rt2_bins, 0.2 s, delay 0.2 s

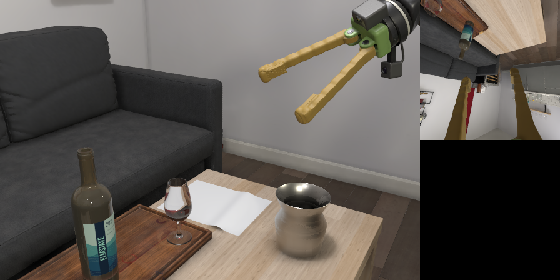R 227 490 480, 2 85 -53, -94 -17 -31, 96. Camera -314 709 632, 91 -18 -37, -20 -98 0

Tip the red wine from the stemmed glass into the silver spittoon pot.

0 160 110 114 113 108 142 0
